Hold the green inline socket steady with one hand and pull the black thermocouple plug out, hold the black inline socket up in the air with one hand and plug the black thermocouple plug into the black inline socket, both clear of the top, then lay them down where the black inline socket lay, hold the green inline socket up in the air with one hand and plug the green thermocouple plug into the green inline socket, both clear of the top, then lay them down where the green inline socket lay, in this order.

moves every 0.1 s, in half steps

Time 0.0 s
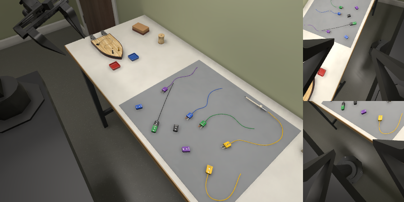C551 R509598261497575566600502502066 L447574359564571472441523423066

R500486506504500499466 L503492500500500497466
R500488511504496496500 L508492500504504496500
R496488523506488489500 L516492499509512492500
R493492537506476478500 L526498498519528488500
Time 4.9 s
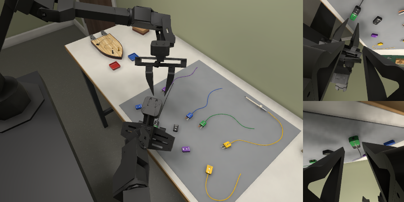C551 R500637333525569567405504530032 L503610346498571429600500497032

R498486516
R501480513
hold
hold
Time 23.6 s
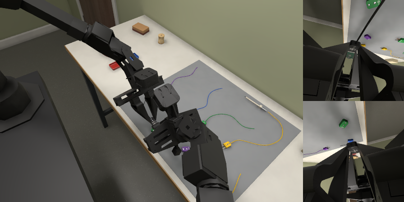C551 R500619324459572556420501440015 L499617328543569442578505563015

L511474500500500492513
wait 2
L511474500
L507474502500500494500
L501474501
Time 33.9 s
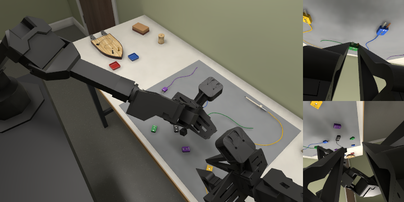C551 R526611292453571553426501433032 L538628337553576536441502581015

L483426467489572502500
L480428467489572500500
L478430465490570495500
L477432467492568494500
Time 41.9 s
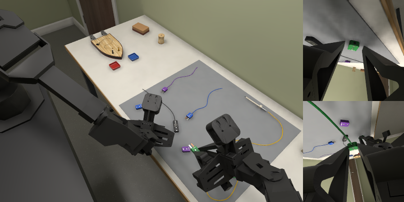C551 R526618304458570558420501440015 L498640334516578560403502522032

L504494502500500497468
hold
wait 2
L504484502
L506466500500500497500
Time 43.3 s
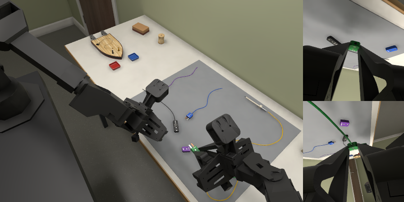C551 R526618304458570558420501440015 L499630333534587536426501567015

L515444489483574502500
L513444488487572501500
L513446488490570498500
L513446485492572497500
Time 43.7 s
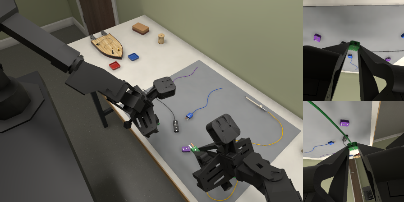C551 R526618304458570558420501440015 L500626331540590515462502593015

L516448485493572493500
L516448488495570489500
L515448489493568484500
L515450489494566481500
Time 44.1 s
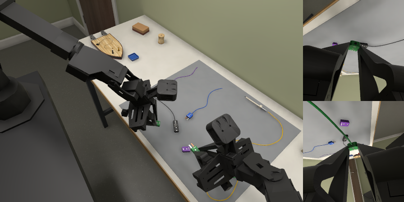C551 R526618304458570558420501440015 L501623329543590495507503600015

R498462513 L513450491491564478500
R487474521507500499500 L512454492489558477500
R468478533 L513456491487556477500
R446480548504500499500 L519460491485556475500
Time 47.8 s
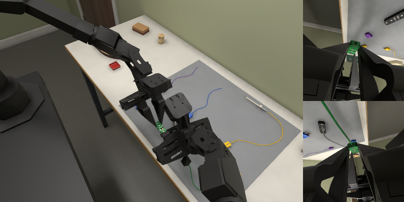C551 R505618318460570558419502441015 L503617324538574445580503560015

R374442514 L493464399495520491500
hold
R379442514
R379442514516480502500
hold
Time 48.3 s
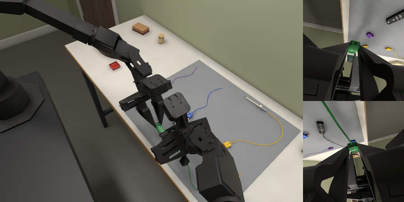C551 R505618318460571558419502441015 L503617323537574445581503559015

hold
R410448513513486502500 L499468429496512493500
R443454512513492502500 L504472455496508493500
R480458511510498502500 L508476485497502494500
R511460509508502500500 L510480507497498494500
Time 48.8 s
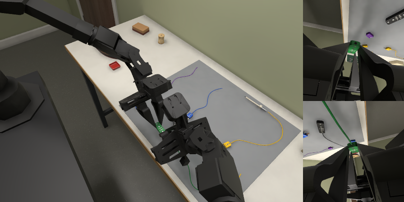C551 R505618318460570558419503441015 L503617323538574445581503559015

R520462506 L511480512499496496500
R517462506
R508462506 L508480503499498496500
R500462506508500500500 L507480496
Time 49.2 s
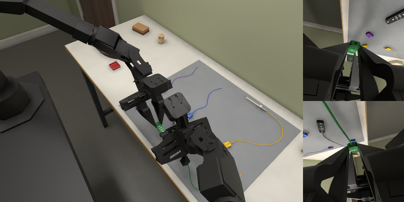C551 R505618318460570559419503441015 L503616323538574445580503559015

R498462507 L509480495
hold
hold
hold
R496462507507500499513
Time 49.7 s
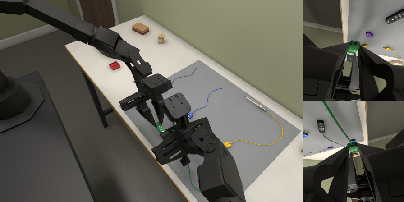C551 R505618318459570559419503441015 L504616323538574445580503560015

hold
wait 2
R500456506
R503448503
R510436493510500499500
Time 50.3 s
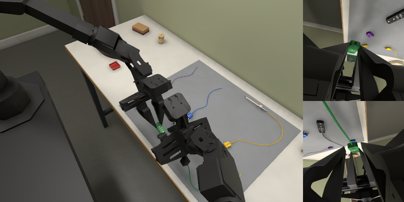C551 R505618318460570559419503441028 L504616323538574445580503560015

R516424479
R527410461511502500500 L504488502
R536408445 L500506511500498497500
R541410426508504500504 L494530525501496499500
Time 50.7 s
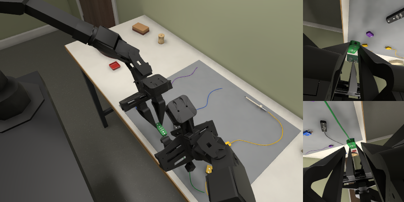C551 R507613312459570559420503440028 L503617323538574445581503559015

R540414408508502500500 L487558542500494500500
R533422409 L487574553500492500500
R524432423 L485578558500490500500
R514446448 L488570549500490500500
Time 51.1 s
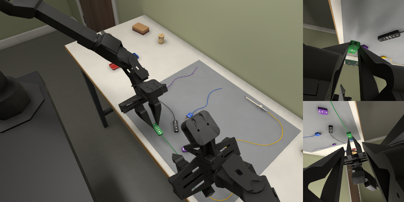C551 R513606297460569560419504441032 L501628330539574446579502561015

R507456472 L490558536
L496544523
R500464497506500500500 L500534514
L501524507
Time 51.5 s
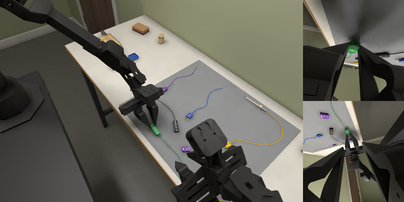C551 R514605294459569559419503441032 L499637335540575447578502563015

L503514506
L503506503
L503506503501498499500
hold
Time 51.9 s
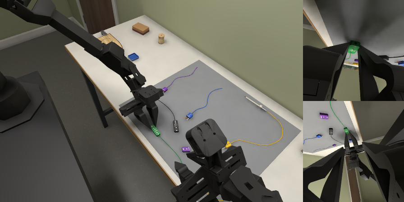C551 R513605294459570559419503441032 L500638335541574447577503563015

hold
L507494502503500497513
L510484502502500496500
L506478497
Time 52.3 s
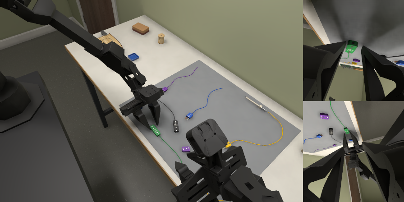C551 R514605294459570559419503441032 L500638335542574447576503564028

L501472499499502496500
L497458503
L491442511500502494500
L481420526
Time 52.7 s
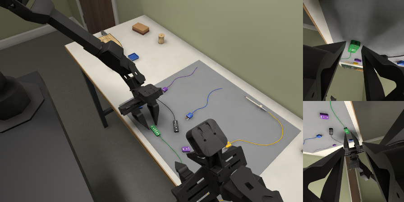C551 R514605294459570559419503441032 L499637335540574447577504564028

L468406539502500493504
L452394551
L439386555500500494500
L433390554
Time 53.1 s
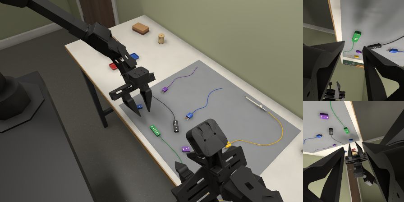C551 R514605294459570559419503441032 L491624342541574447577503564032

L435398550
L445418541
L459434530
L475454518
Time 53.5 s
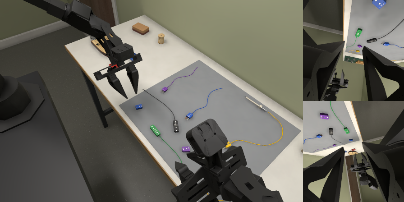C551 R514605294459570559419503441032 L482613349541574447577503564032

hold
hold
hold
hold
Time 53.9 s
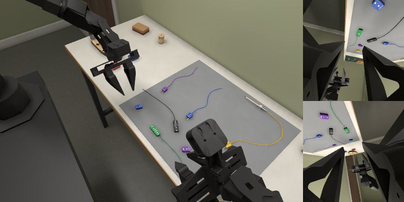C551 R514605294459570559419503441032 L480611350541574446577503563032

hold
hold
hold
hold
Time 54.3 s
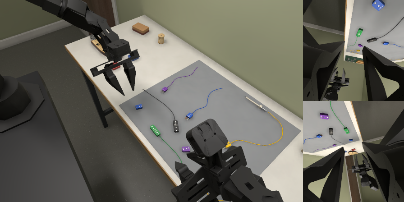C551 R514605293459570559419503441032 L480611350541574446577503563032

hold
hold
hold
hold
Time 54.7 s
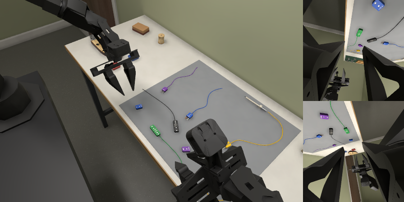C551 R514605293459570559419503441032 L480611350541574446577503563032

done
